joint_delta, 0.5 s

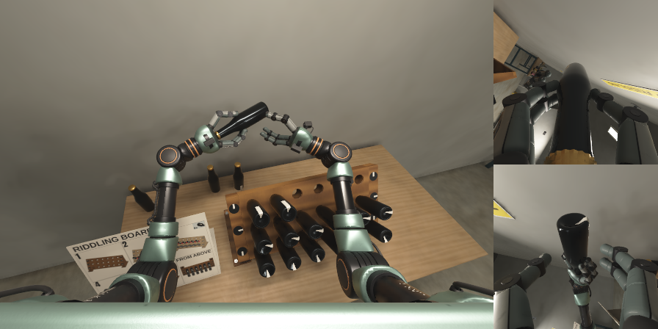R joints 17 6 90 97 -62 94, 613 -70 463, 45 88 15, 24 5 -97, 73, tips 0 -46 145, 12 44 147, -12 45 147. L joints 14 -3 98 82 -56 143, 612 29 470, 55 -82 13, 38 39 84, 44, tips 0 30 145, 12 -32 147, -12 -31 146. Torso joints 867. Base. Head 0 52. Camera 131 0 862, 62 0 -79, 0 -100 0

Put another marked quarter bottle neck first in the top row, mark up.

R518467483471506486501t500500500i500500500m500500500 L508501486518496626485t500467487i500528491m500527491 B500500500 E499500
